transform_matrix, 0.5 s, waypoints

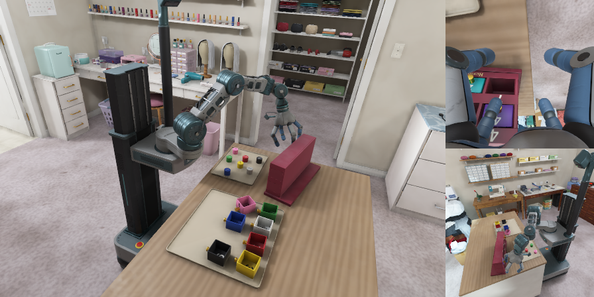R 575 308 101, 34 -4 -94, 74 63 24, 100, tips 0 -60 157, 59 0 157, 0 59 158, -57 0 157. Base. Camera 765 -961 744, -35 79 -50, 90 43 5
matrix: -0.580 0.741 0.337 0.575 0.777 0.628 -0.043 0.308 -0.243 0.238 -0.940 0.101; gripper: 0.100; thumb: 0.000 -0.060 0.157; index: 0.059 0.000 0.157; middle: 0.000 0.059 0.158; ring: -0.057 0.000 0.157
base: 0.000 0.000 0.000

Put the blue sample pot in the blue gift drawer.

matrix: -0.601 0.743 0.296 0.540 0.771 0.636 -0.030 0.273 -0.211 0.211 -0.955 0.099; gripper: 0.066; thumb: 0.000 -0.039 0.157; index: 0.040 0.000 0.158; middle: 0.000 0.040 0.158; ring: -0.038 0.000 0.157
